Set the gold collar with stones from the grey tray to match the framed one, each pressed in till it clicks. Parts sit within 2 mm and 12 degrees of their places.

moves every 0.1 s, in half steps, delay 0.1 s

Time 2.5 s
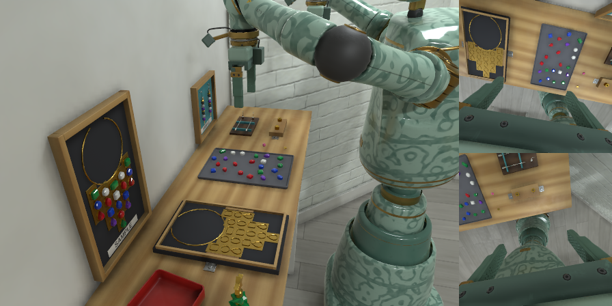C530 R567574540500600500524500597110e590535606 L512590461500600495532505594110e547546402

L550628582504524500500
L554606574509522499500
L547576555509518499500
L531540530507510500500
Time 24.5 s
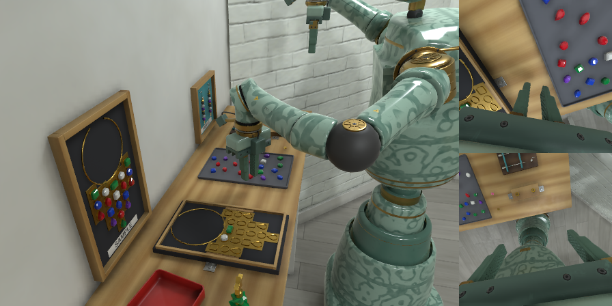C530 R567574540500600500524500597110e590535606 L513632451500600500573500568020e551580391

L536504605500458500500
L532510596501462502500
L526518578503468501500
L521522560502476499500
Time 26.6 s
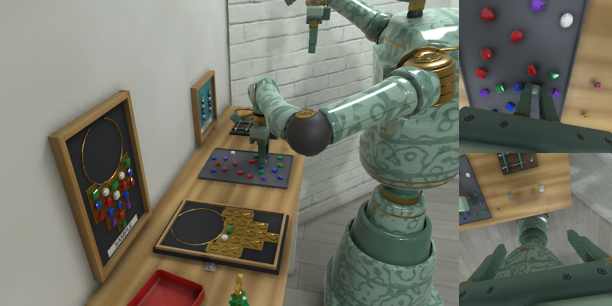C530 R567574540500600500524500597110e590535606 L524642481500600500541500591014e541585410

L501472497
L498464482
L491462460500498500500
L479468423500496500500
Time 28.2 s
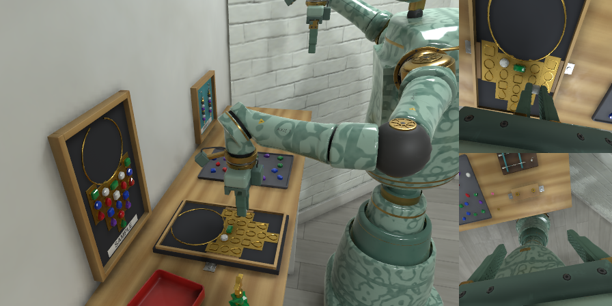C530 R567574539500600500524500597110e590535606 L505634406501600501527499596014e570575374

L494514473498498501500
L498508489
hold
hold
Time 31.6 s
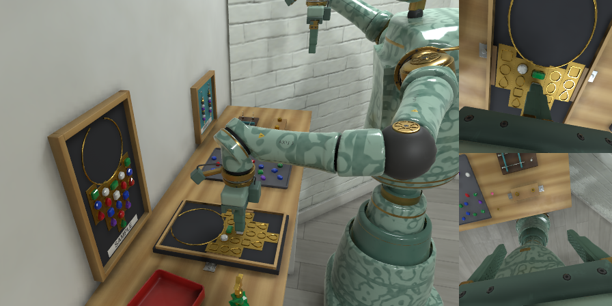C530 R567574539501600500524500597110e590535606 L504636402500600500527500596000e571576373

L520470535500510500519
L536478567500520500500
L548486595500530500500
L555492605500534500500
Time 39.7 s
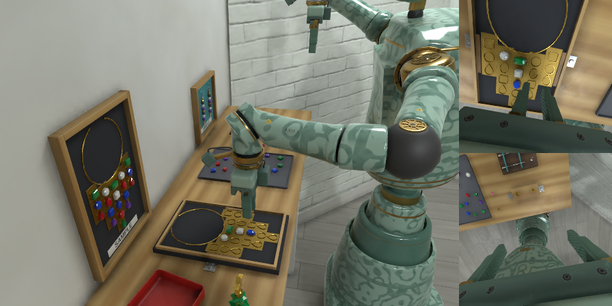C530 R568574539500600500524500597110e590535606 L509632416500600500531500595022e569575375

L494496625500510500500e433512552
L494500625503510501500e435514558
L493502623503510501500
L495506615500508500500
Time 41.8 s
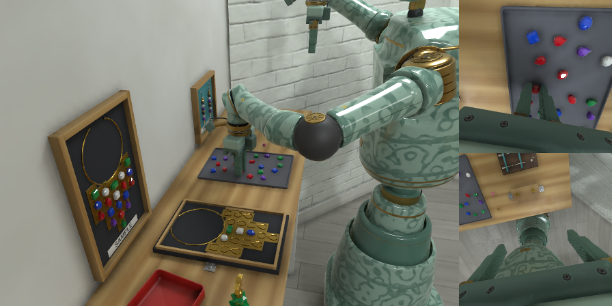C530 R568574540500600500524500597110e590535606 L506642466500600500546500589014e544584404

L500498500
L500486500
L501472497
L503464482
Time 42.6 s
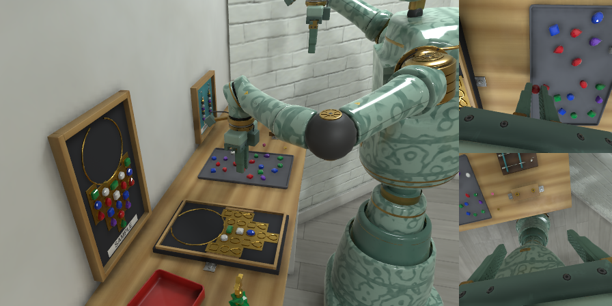C530 R567574540500600500524500597110e590535606 L508632446499600501547500588014e551578391

L522494370
L521498373499502498500
L519500374500502500500
L519504381498504501500
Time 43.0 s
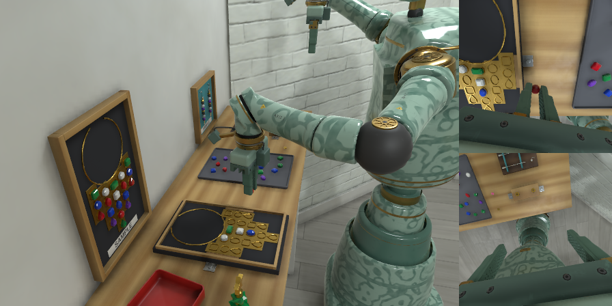C530 R567574540500600500524500597110e590535606 L512632422500600501549499587014e569575375

L517506392
L512510411499502498500
L511514431
L507516455
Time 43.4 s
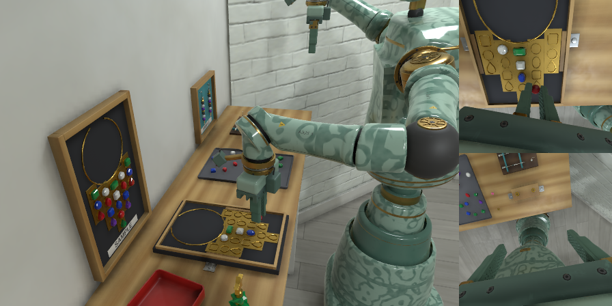C530 R567574540500600500524500597110e590535606 L515635400500600500550499587014e580572369

L504514473
L503510486
hold
hold
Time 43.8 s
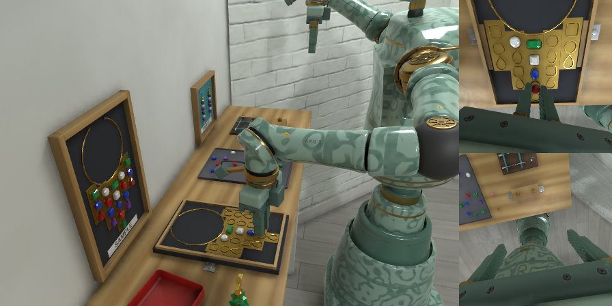C530 R567574540500600500524500597110e590535606 L516637398500600500550500587014e581572368

L501498502
hold
L500506500
L500512500
L500512500
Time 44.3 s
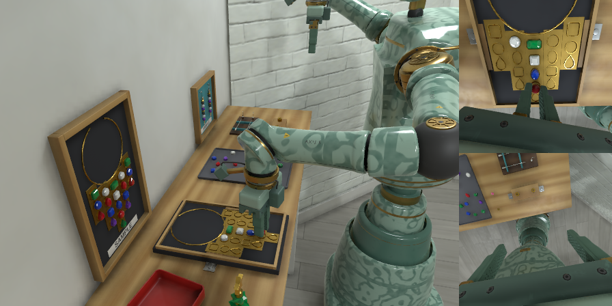C530 R567574540500600500524500597110e590535606 L515638398500600500550500587014e581572368

L500508500
hold
L501504502500500500510
L501504502500500500506
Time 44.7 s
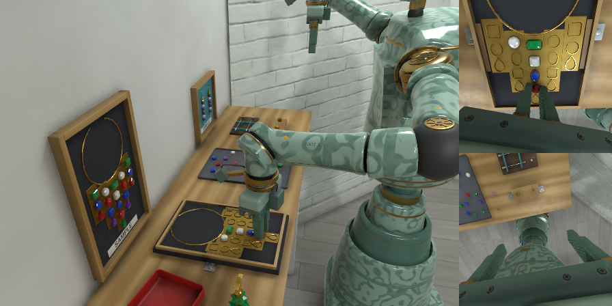C530 R568574540500600500524500597110e590535606 L515639398500600500550500587025e581573368

L500502500
hold
hold
hold
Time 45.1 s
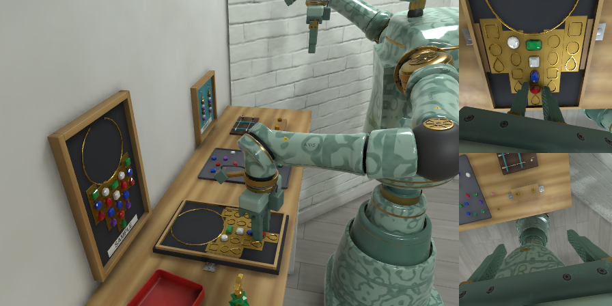C530 R567574540500600500524500597110e590535606 L515640398500600500550500587020e581573368

L502498499
L502490499
L501482502
L501486502
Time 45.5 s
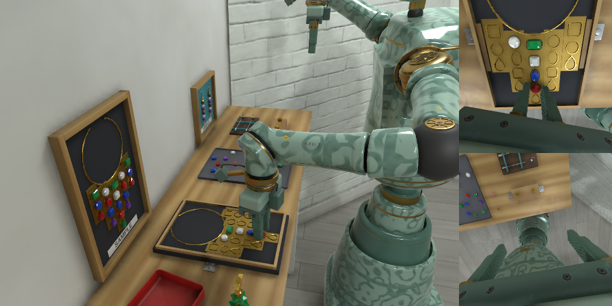C530 R567574540500600500524500597110e590535606 L515637398500600500550500587020e581572368

hold
hold
L502500499500500500480
hold
hold
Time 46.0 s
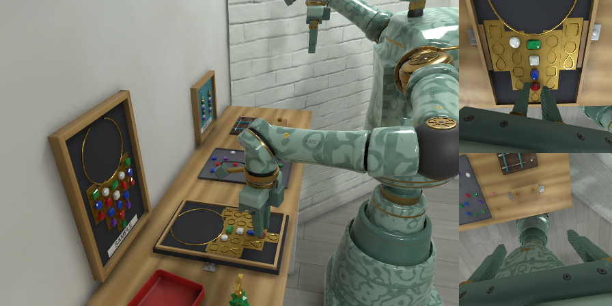C530 R567574540500600500524500597110e590535606 L516637398500600500550500587000e581572368

hold
L500500500
L500510500
L502520499
L503522501
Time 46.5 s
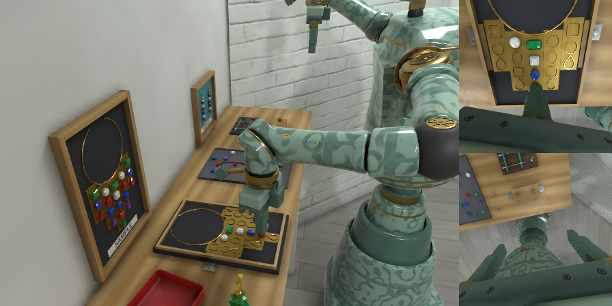C530 R568574540500600500524500597110e590535606 L515638398500600500550500587000e581572368

L502530499
hold
hold
hold
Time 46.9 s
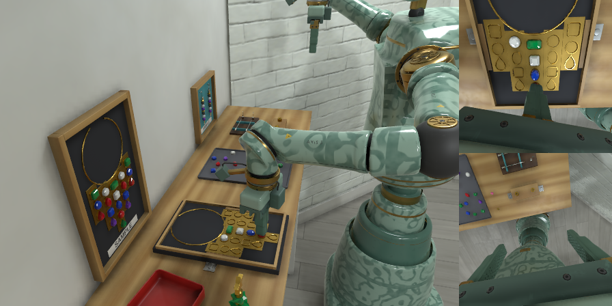C530 R568574540500600500524500597110e590535606 L515638398499600500550501587000e581572368

hold
L502506499
L502484503501502497500
L502472518500506500500
L504470540500512500520
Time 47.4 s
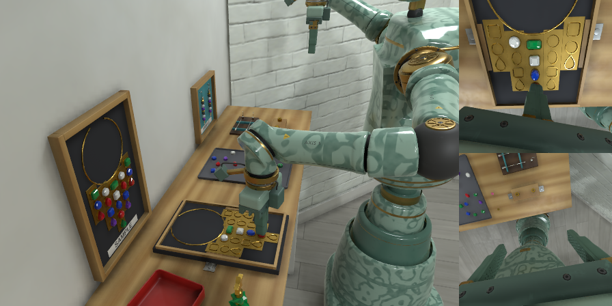C530 R567574539501600500524500597110e590535606 L516636399500600500552500586000e581572368

L503478576500522500500
L502486608500530500500
L501494620500534500500
L503498621502534499500
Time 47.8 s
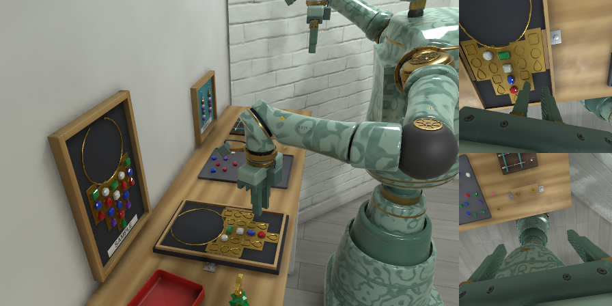C530 R567574539500600500524500597110e590535606 L516632417500600500566500575020e572575373

L505498623502534499500e431514548
L505500623500534500500
L503500621501536502500
L506500622503536501500
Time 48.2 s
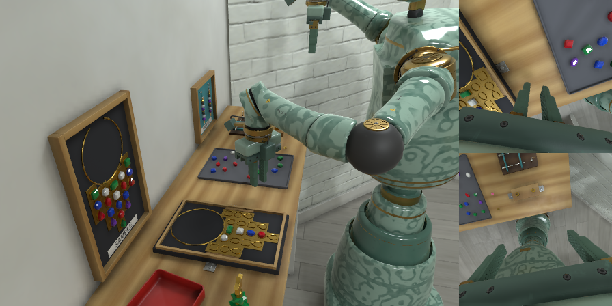C530 R567574540500600500524500597110e590535606 L517632444500600499583500555020e556579386

L506500622502534499500
L505500620502534499500
L504506614502532499500
L503512602503528501500
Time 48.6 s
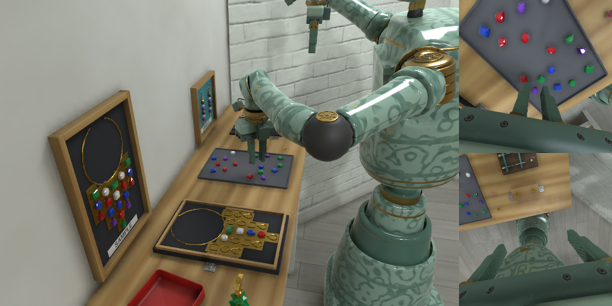C530 R567574540500600500524500597110e590535606 L518632471501600500595500531020e542582405

L505518582501524502500
L505522563501520502500
L502524544502512499500
L499522524502506499500
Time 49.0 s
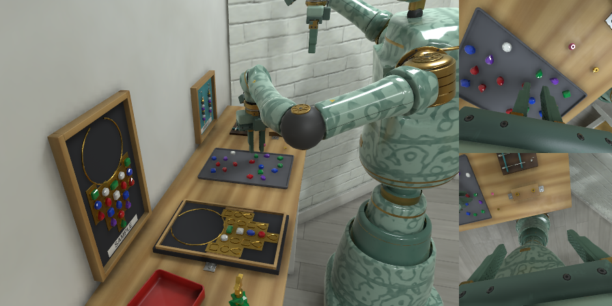C530 R567574540500600500524500597110e590535606 L519637488500600499599500514020e538586419

L501514509
hold
hold
hold
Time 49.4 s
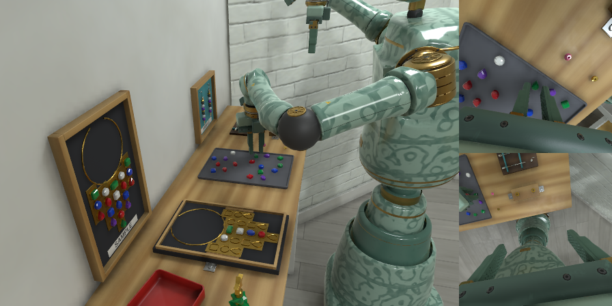C530 R567574540500600500524500597110e590535606 L519639490501600500599499513020e538587420

L500512500
L502522499
L502516499
L502504499501500502487
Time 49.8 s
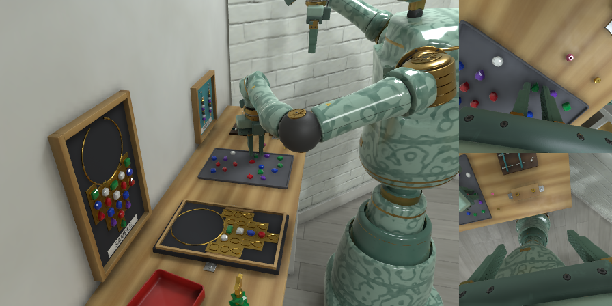C530 R567574540500600500524500597110e590535606 L519642490501600500599499513020e539589420

hold
hold
hold
L500498500
L500486500
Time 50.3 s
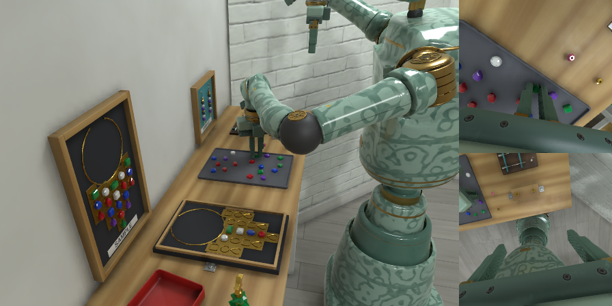C530 R567574540500600500524500597110e590535606 L519642490500600501599500513012e539589419

L501472497500498500500
L501464483500494500500
L501464461500486500500
L503468422499472498500
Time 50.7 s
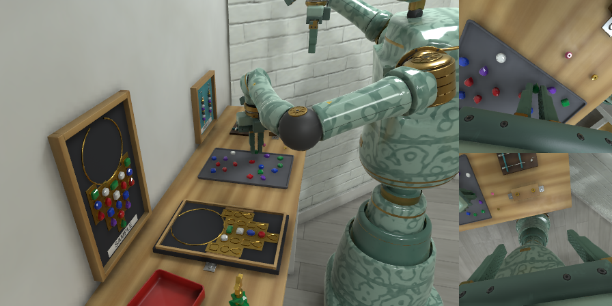C530 R567574540500600500524500597110e590535606 L519636487500600501599500516012e539584415

L506476390499460498500
L505486378497456499500e550482400
L506494375497456499500e561490402
L506498375499456498500
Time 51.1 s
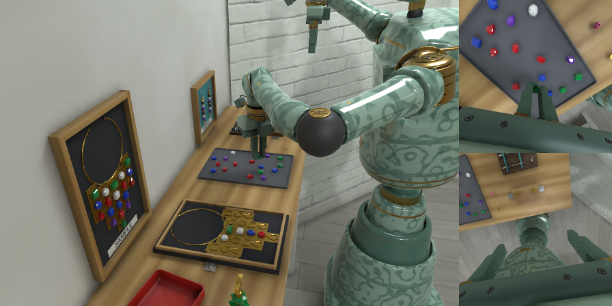C530 R567574539500600500524500597110e590535606 L520632460500600500588500548012e549580394

L505500374500454500500
L505500374498454501500
L505500374497456499500
L506498375499456498500
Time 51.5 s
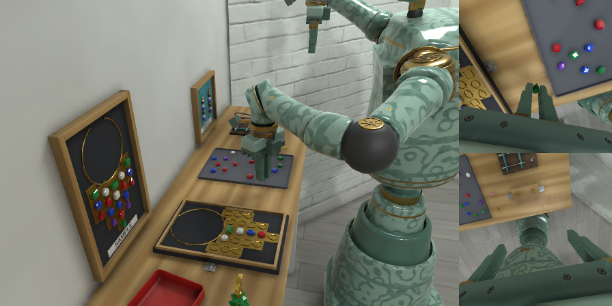C530 R567574539500600500524500597110e590535606 L520632436500600501569500572012e567576376

L505500378499456498500
L505502385498458501500
L504506395498462501500
L505512414498470501500
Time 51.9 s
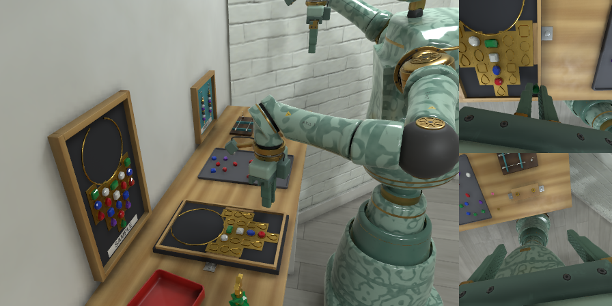C530 R568574539500600500524500597110e590535606 L521633407500600501539499592012e582571368

L503514434498476501500
L503516456499484498500
L502514473499492498500
L501508490498496501500
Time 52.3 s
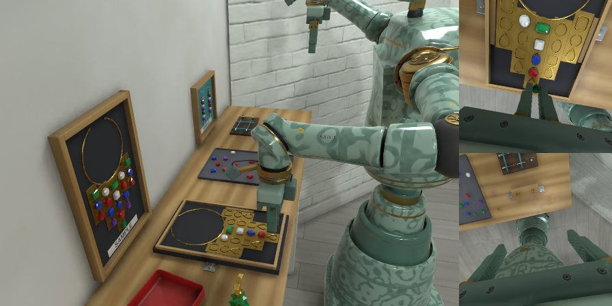C530 R567574539500600500524500597110e590535606 L522636396501600500527499596012e587570366

L501502497
hold
hold
L501508502
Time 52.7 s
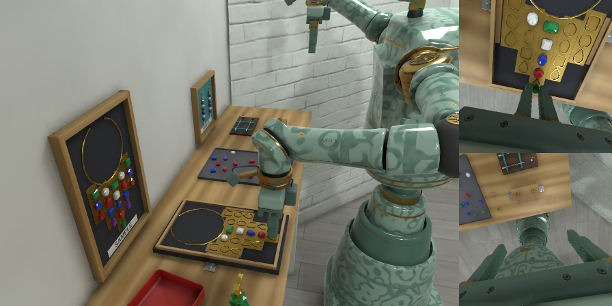C530 R567574540500600500524500597110e590535606 L522637396500600500526500597012e587570366

L503516501
L502514499500498500500
L500508500
hold
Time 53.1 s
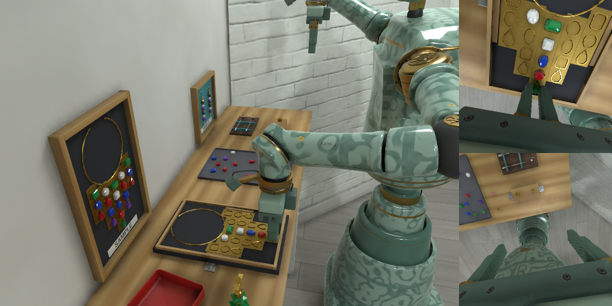C530 R568574540500600500524500597110e590535606 L522640396500600500525500597012e587570366

L501504502500500500510
L501504502502500499506
L500498500
L500486500
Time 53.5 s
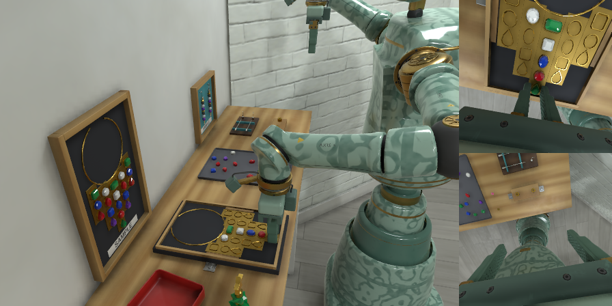C530 R567574539500600500524500597110e590535606 L522640396500600500525499597018e587571366

L501480502
L501486502
L498494501
hold
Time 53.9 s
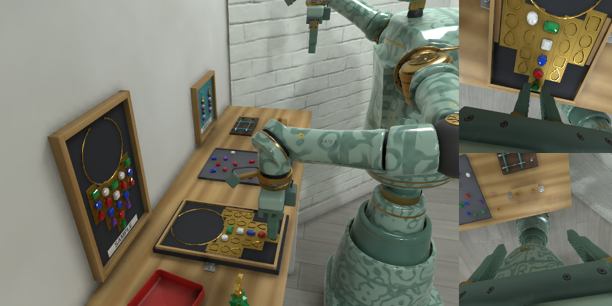C530 R567574540500600500524500597110e590535606 L522637396500600500525500597018e587570366

hold
L500500500500500500482
hold
hold
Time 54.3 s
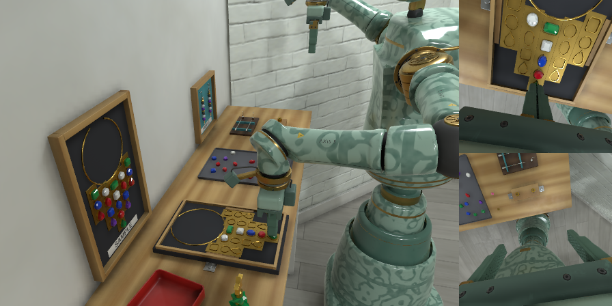C530 R567574540500600500524500597110e590535606 L521637396500600500525499597000e586570366

hold
hold
L503510501
L502520499
L502522499
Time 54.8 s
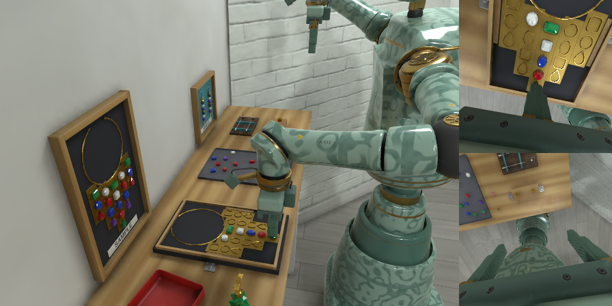C530 R568574540500600500524500597110e590535606 L522638396500600500525500597000e586570366

L502528499
hold
hold
L502506499
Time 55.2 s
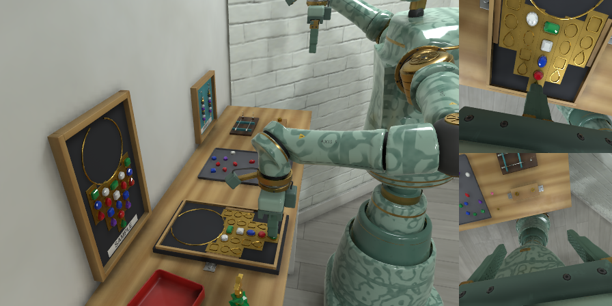C530 R568574540500600500524500597110e590535606 L522638396499600500525500597000e586570366

L501484502
L497472518500498500500
L499470543499494503520
L496478583498488501500
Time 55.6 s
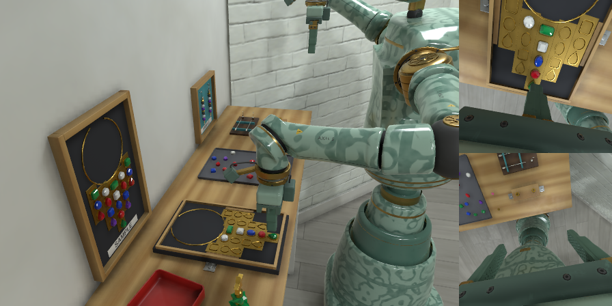C530 R568574540500600500524500597110e590535606 L521633403500600500522500598015e585571366

L489486616500482500500
L487494629502480499500e420522542
L491498631500478500500e419516547
L492498633501478502500
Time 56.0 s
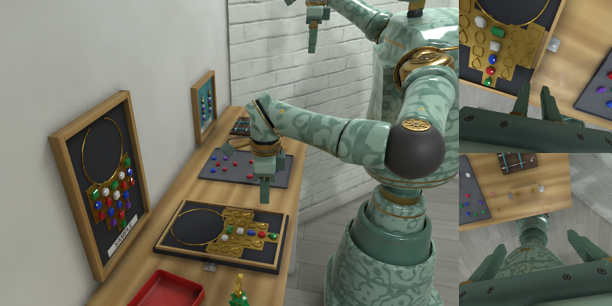C530 R567574539500600500524500597110e590535606 L519632428500600500509500600020e569575375

L490500634501478502500
L488502631502478499500
L490500630502480499500
L492504621501480502500
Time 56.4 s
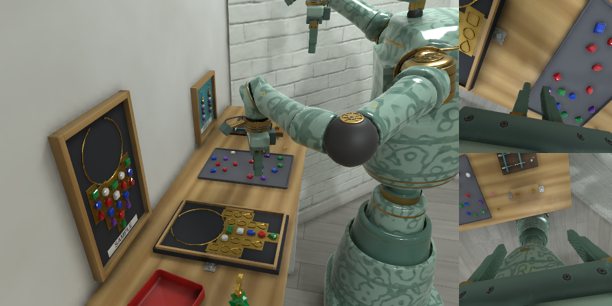C530 R567574540500600500524500597110e590535606 L517632457501600500493500600020e550578392

L493510611501482502500
L494518591503486501500
L495522570503488501500
L498526546
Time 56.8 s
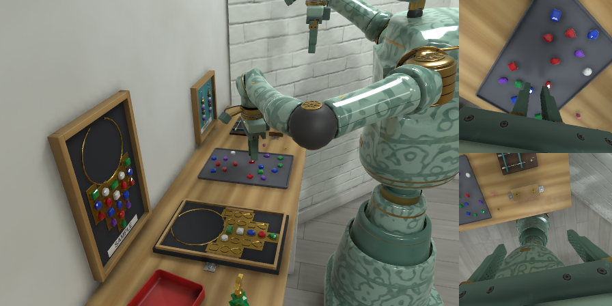C530 R567574540500600500524500597110e590535606 L515636478500600500481500598020e540580409

L500524526500496500500
L500514512
hold
hold
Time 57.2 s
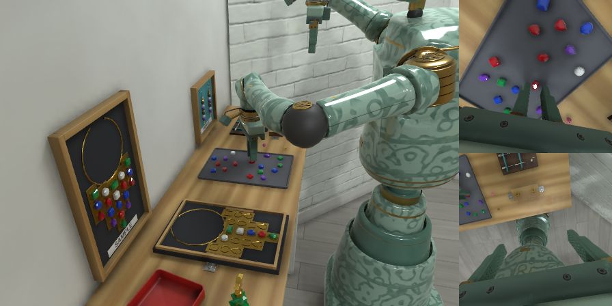C530 R567574540500600500524500597110e590535606 L515639481500600500479501598020e539582413

hold
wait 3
L501500497
hold
hold
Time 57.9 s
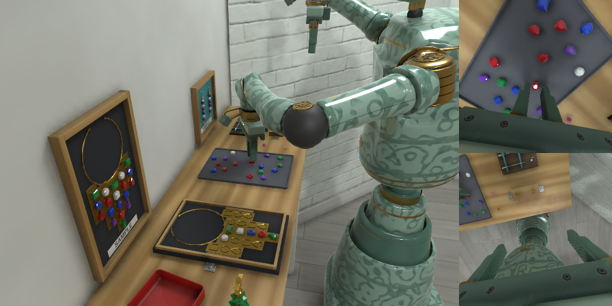C530 R567574540500600500524500597110e590535606 L515639481500600500479500598020e539582413

hold
L501510502500498500500
L501522502500496500500
L500518500
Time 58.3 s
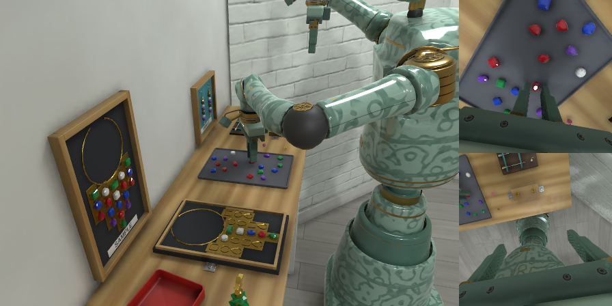C530 R567574540500600500524500597110e590535606 L515642481500600500478500598020e539583413

L500506500501500502486
hold
L502498499500500500500
hold
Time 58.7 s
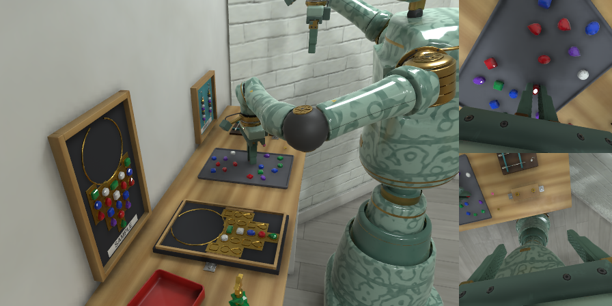C530 R567574540500600500524500597110e590535606 L515642481500600500478500598011e540584413

L500496500
L500486500
L501472497
L499466484500502500500
L495464463500506500500
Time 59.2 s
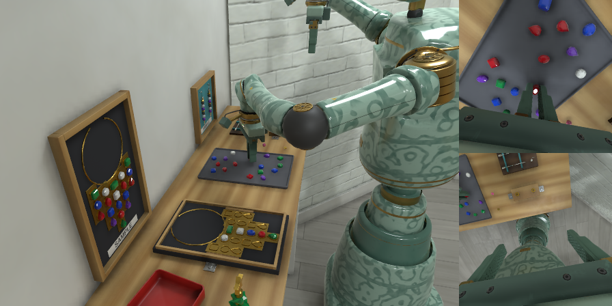C530 R567574540500600500524500597110e590535606 L515637480500600500479500598011e540581411

L490468428500512500500
L485474398500516500500
L484486385499518498500
L484496385499518498500
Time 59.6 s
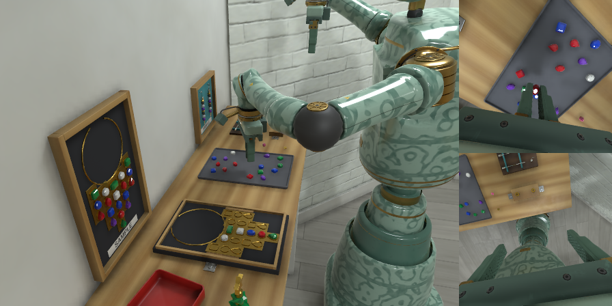C530 R567574539500600500524500597110e590535606 L512632460500600501490499599011e547578396

L481498384500518500500
L481500384498518501500
L484500385497518499500
L484498385497518499500
